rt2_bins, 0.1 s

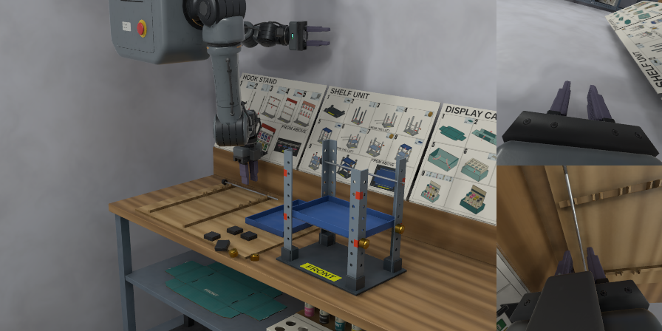R 342 46 62, 7 1 -100, -99 -11 -7, 30. L 584 -58 536, 48 -88 1, -1 -1 -100, 34. Base. Camera -951 -1695 754, 57 77 -28, 80 -60 -1

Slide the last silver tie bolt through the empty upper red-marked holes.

0 128 128 128 128 128 128 174 128 128 128 128 128 128 164 128 128 128
